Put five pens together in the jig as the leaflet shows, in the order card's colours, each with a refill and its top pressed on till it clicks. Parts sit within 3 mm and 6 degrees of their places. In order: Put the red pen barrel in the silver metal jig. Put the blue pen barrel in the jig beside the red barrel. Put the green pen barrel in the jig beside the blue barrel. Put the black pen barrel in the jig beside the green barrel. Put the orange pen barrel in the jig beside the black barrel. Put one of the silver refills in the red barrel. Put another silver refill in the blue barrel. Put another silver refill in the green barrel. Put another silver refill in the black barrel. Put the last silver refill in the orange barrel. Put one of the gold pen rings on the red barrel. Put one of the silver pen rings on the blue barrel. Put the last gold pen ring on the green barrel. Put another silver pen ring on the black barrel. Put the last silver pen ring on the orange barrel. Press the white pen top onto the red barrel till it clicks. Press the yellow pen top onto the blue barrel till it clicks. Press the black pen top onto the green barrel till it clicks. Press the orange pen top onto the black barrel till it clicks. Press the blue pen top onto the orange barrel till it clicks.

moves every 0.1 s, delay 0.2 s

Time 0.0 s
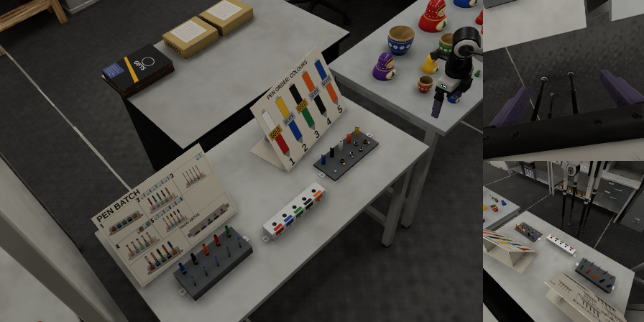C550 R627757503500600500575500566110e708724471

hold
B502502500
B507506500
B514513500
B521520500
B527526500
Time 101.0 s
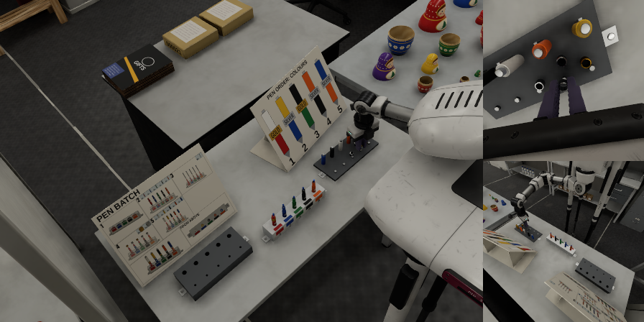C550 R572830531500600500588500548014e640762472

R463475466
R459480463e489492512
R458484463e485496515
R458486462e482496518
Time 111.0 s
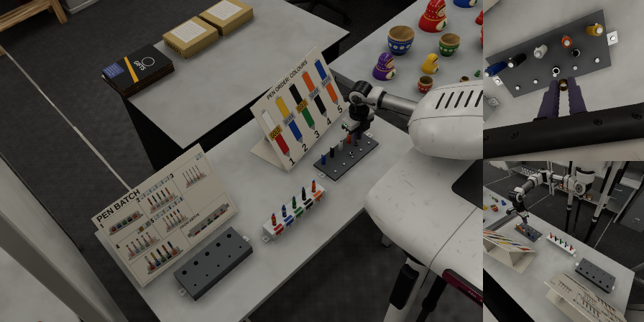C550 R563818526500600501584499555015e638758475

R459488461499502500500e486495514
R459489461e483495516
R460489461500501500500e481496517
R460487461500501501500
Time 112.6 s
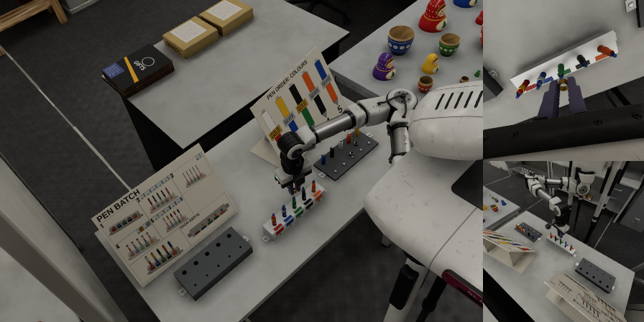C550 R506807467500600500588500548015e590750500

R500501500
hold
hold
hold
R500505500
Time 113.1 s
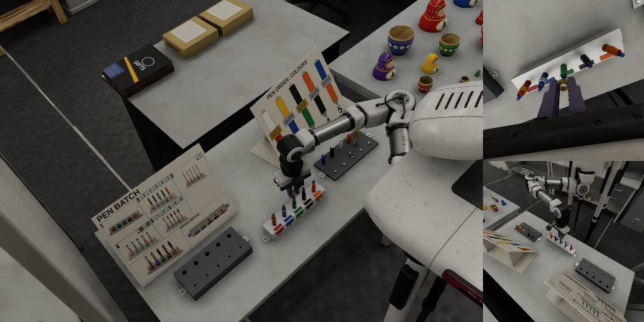C550 R505808466500600500588500548015e590751500

R501509500
R500511500
R500511500
R500512500
R500512500
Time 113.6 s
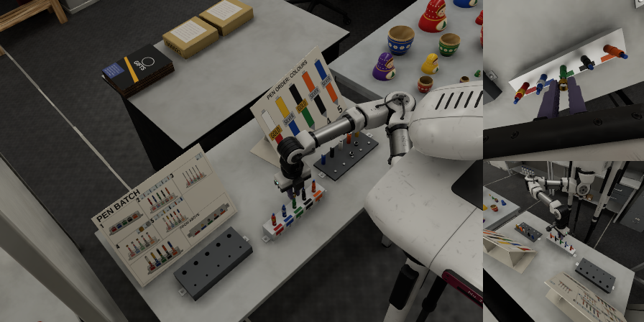C550 R506812466500600500588501548015e590753500

R500512500
R500511500
R500511500
R500510500
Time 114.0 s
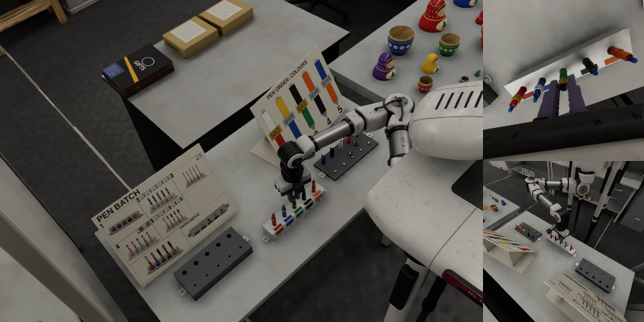C550 R506817466500600500588500548015e590755500

R500506500
R500502500
hold
hold
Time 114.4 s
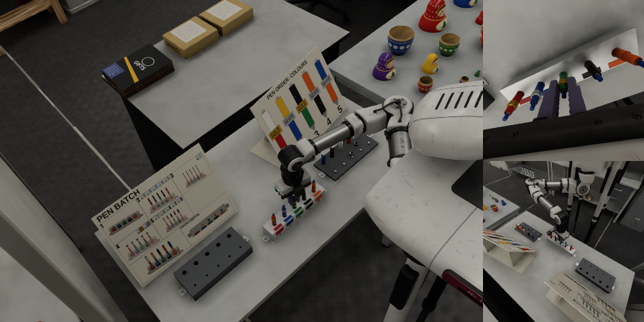C550 R506820466500600500588501548015e590757500

R500500500500500499512
hold
hold
hold
hold
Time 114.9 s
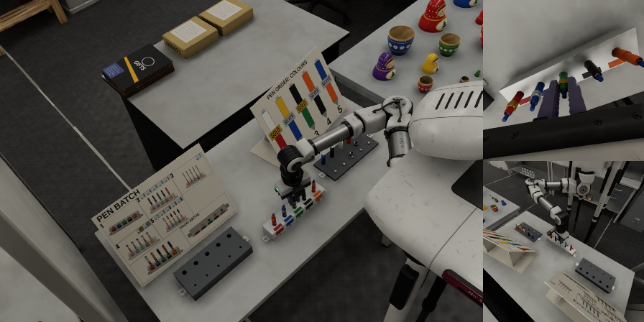C550 R506820466500600500588500548015e589756500

hold
R500495500
R500486500
R501473501
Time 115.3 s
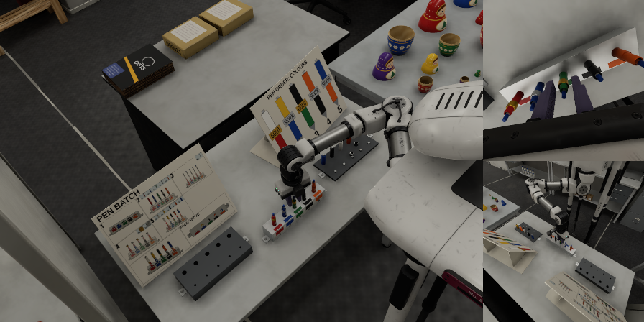C550 R506820466500600500588500548027e589756500

R503461503
R511458511e516484496
R521465522e529488492
R529478532500500500500e539493488
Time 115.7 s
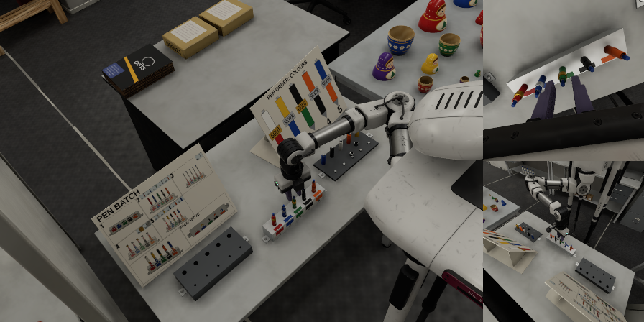C550 R506808467500600500588500548027e592749499

R535491538e544502485
R538500540e546506482
R538505541e542507481
R538507541
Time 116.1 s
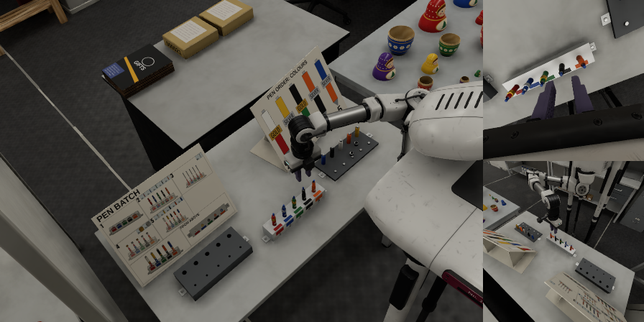C550 R519800481500600500588500548027e610749494

R538506541
R538506541
R538506541
R538506541
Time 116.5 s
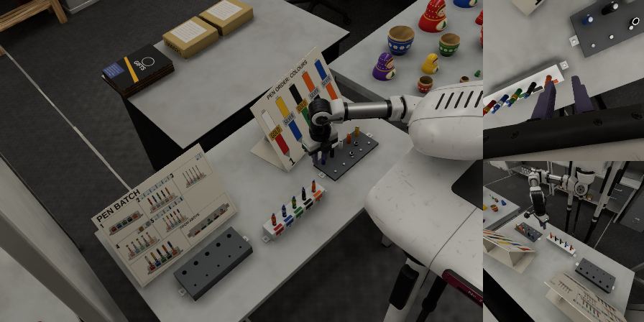C550 R534802499500600500588500548027e625752486

R538506540
R538506540
R538507541
R537510540
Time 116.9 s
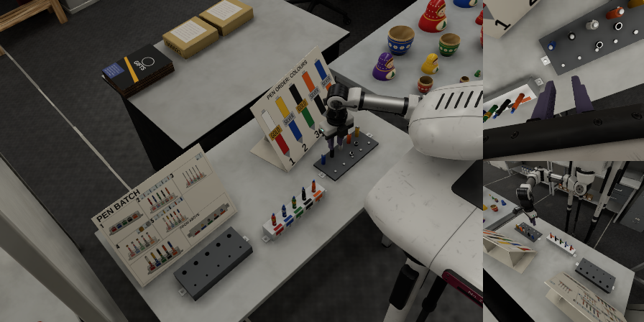C550 R551805518500600500588500548027e633754480

R536515539500500500500
R532520535
R525525527e501516498
R516526517
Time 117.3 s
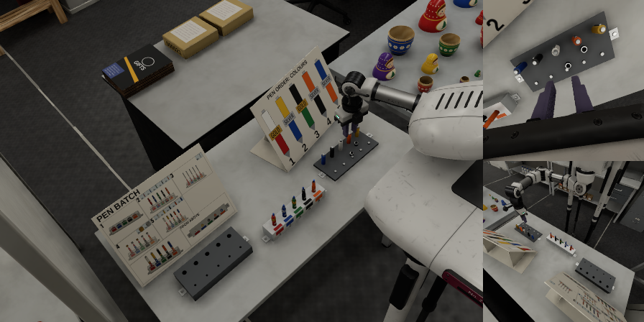C550 R564810533500600500588501548027e635756478

R508523509
R503516504
hold
hold
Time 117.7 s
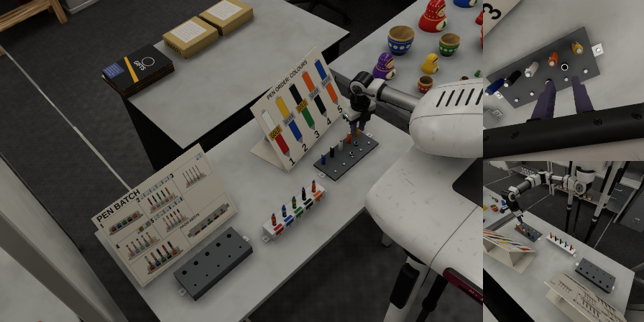C550 R570820540500600500588500548027e635761477

hold
hold
R500504500
R500508500
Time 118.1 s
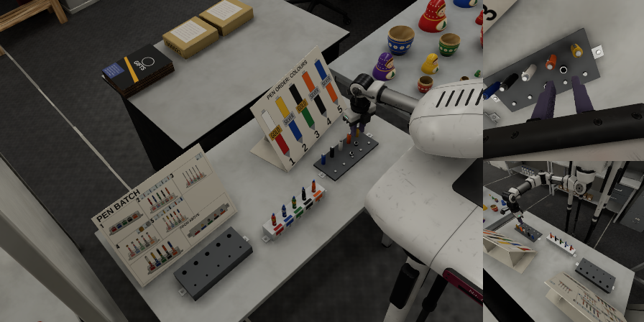C550 R570821540500600500588500548027e635762477

R500512500
R500514500
R500518500e499512500
R500521501e499513500
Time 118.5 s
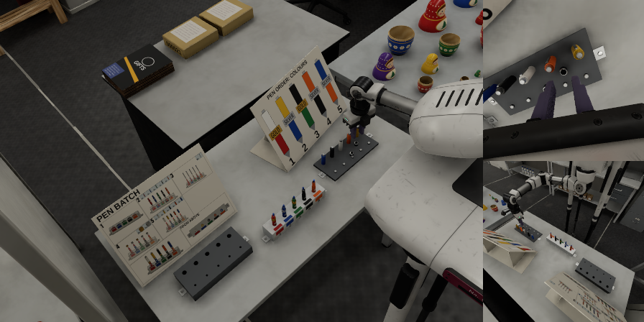C550 R570825540500600500588500548027e635764477

R500522500e498514500
R500520500
R500518500
R500514500
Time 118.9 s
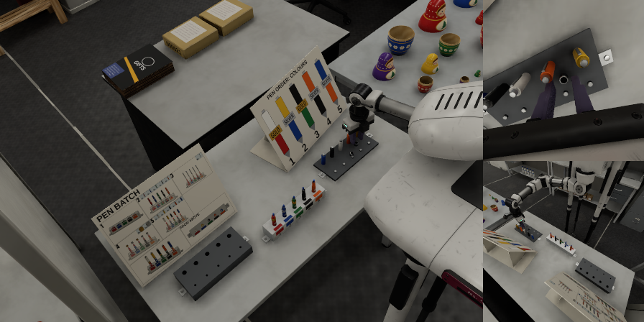C550 R570834540500600500588500548027e634769477

R500508500
hold
hold
hold
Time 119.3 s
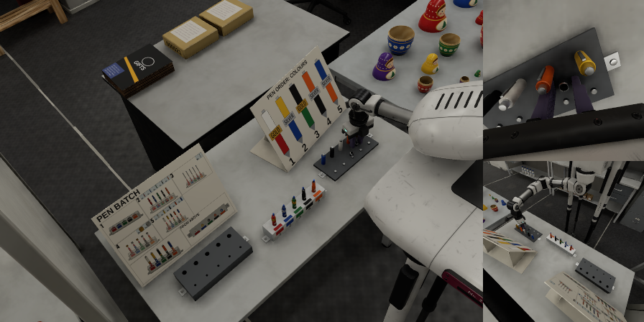C550 R570838540500600500588500548027e634771477

R500499500500500500473
hold
hold
hold
hold
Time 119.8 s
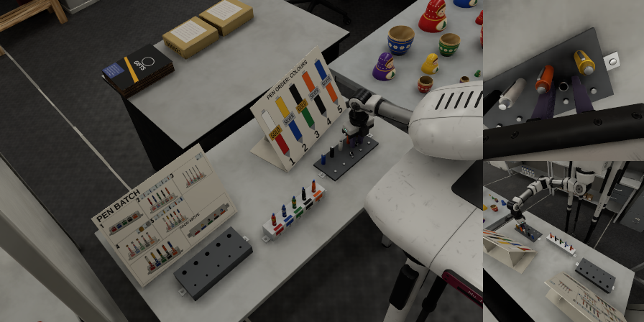C550 R570837540500600500588500548019e634771477

hold
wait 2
R500496500
R500488500
R497477496
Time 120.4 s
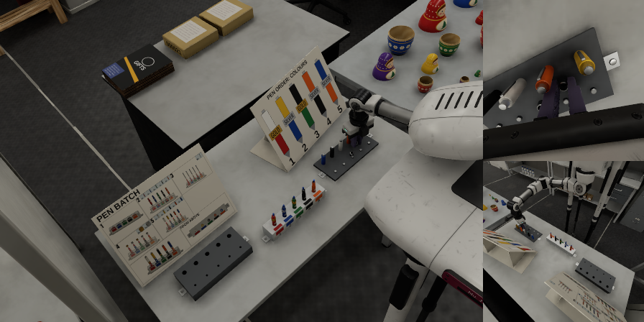C550 R570836540500600500588500548014e634770477

R491469490
R483467482
R476469474
R470473467
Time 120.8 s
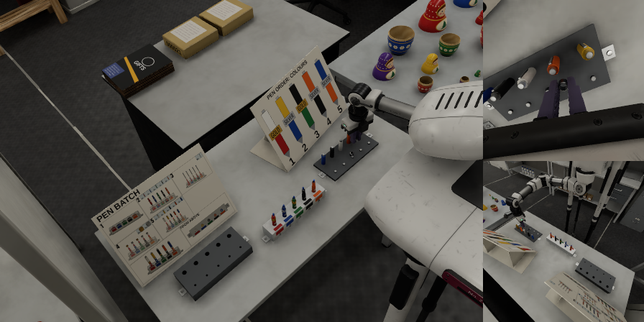C550 R566825536500600501588500548014e635765477

R467478463e495495505
R466483462
R466486462
R466487462
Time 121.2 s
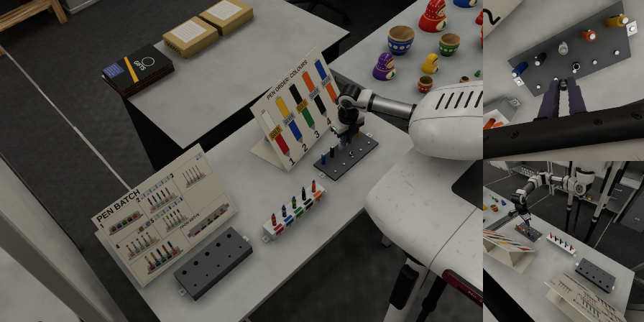C550 R552815519500600500588500548014e634761479

R465487462
R465487461
R465487461
R465487461e474494518
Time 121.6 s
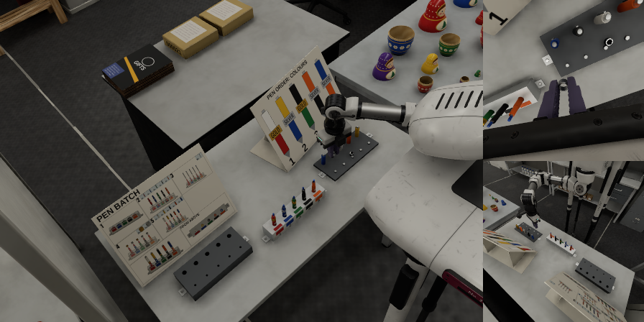C550 R540810505500600500588500548014e628758484

R465487461e471497519
R465490461
R465493462
R468498465500500500500
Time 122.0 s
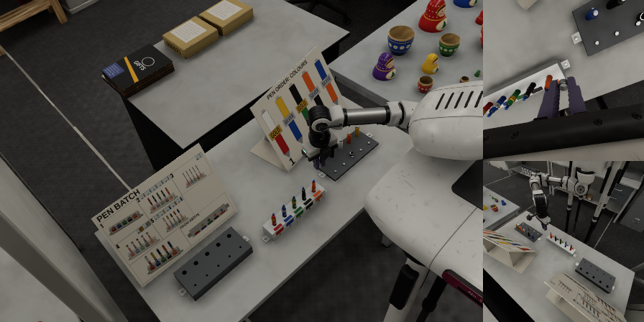C550 R526805488500600500588500548014e616756491

R474505471
R482510480
R491512490
R497509496
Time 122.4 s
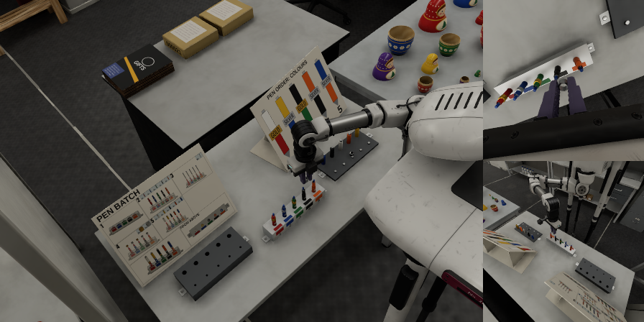C550 R515806475500600500588499548014e603755497

R499505499
hold
hold
hold
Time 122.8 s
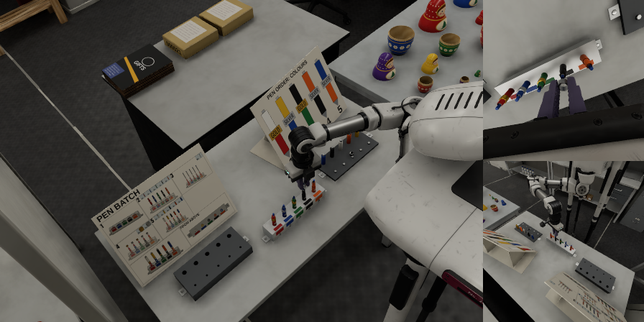C550 R514809474500600500588500548014e602756497

R500504501
R499508502
R499511501
R500512500
R500512500
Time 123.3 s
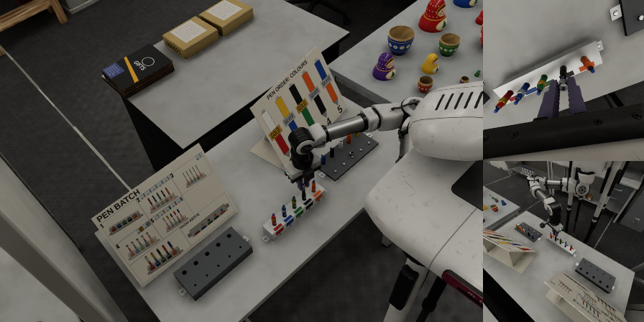C550 R514812475500600500588500548014e602757497

R500511500
R500511500
R501511499
R501511499
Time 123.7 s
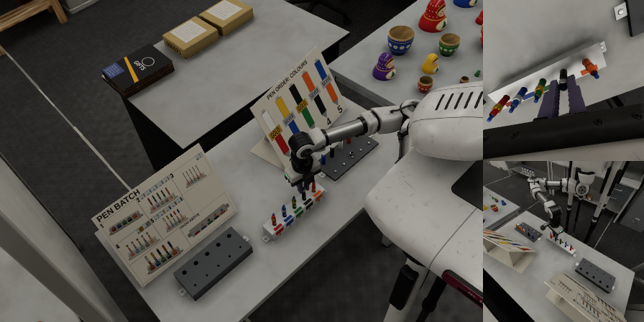C550 R514816475500600500588500548014e602760497

R501510499
R500506499
hold
hold
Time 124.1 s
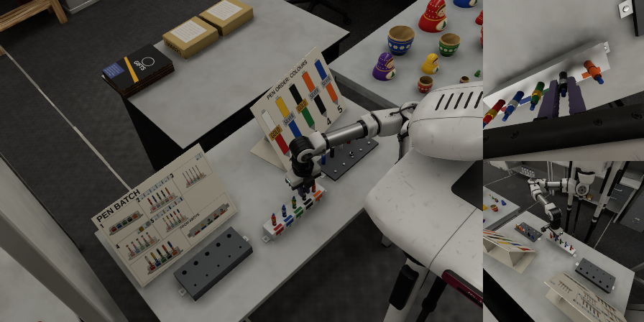C550 R515820474500600500588500548014e602761496

hold
R500500500500500500513
hold
hold
hold
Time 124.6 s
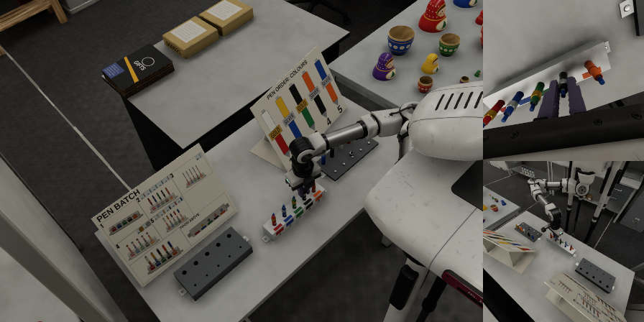C550 R515820474500600500588500548014e602761497

hold
hold
R500495500
R500486500
R501473502e500491500
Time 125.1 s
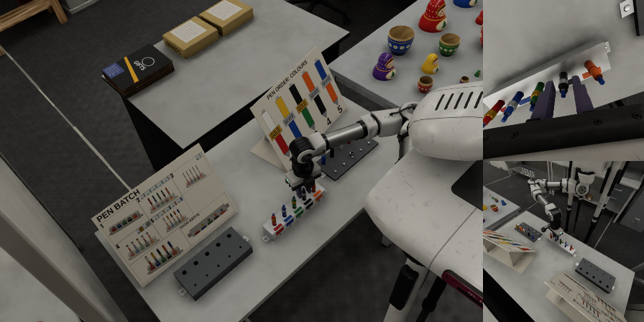C550 R515820474500600500588500548027e602761497

R504461504500501500500
R511461511500503500500
R521471521500505500500
R530485531500507500500
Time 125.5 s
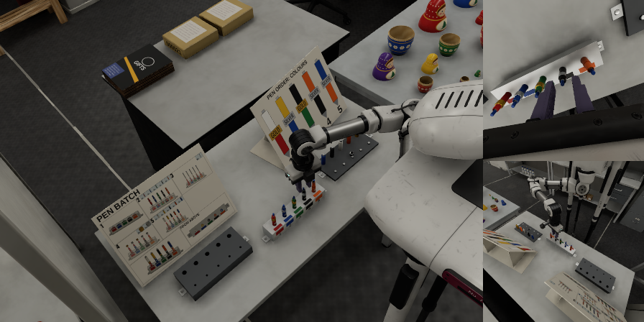C550 R516808475500600500588500547027e604755496

R536500537500508500500
R539510539500509500500
R539515539500509500500
R538515539500509499500
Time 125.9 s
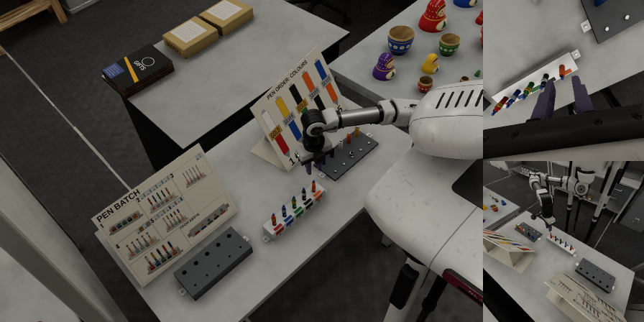C550 R528803489500600500593500538027e620755489

R538515539500509499500e525511481
R538516539500509500500
R538517538500509500500
R537519538501509500500
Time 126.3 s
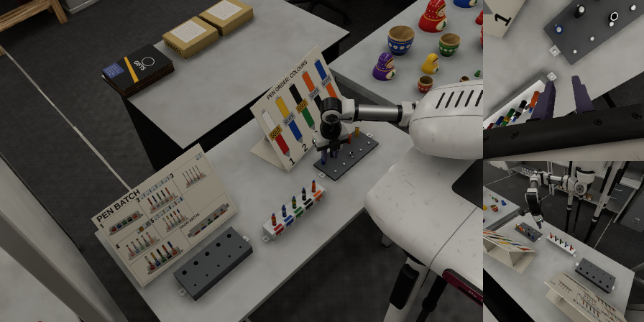C550 R543810506500600500597500525027e631759481

R536523536501509499500
R532527532500508500500
R525531525500506500500
R516530517501504500500
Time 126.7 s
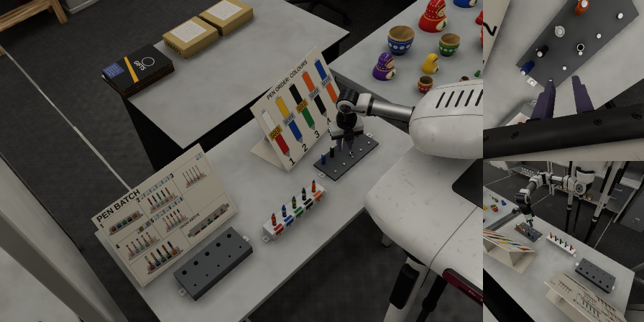C550 R558819521500600500599500513027e637763476

R508524509e500514498
R502515503
R500507501
hold
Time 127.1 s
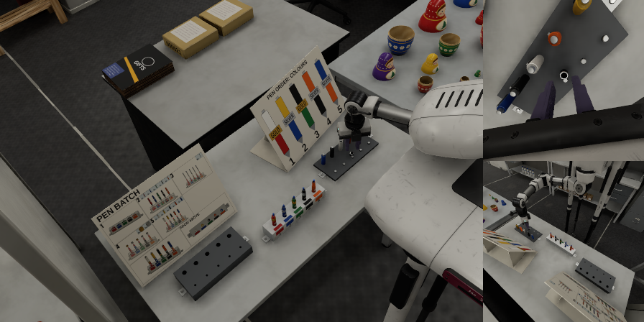C550 R564830528500600500600500508027e637768475

hold
hold
R500507499
R500513499
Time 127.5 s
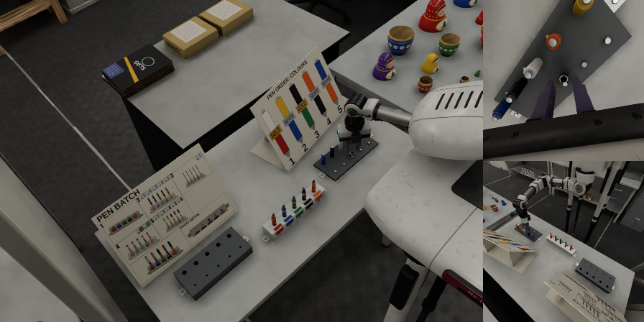C550 R564831528500600500600500508027e637768475

R500516500
R500514500
R500509500
hold
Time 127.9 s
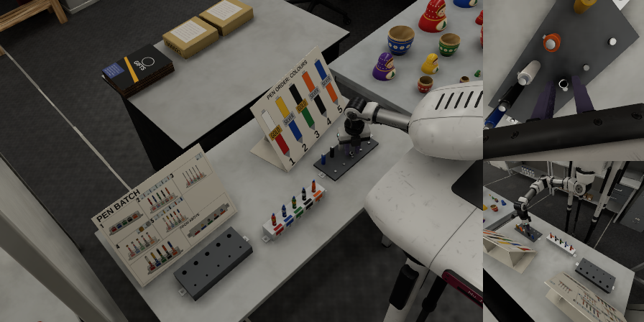C550 R564837528500600500600500508027e637771474

R500500500
hold
hold
hold
R500500500500500500473
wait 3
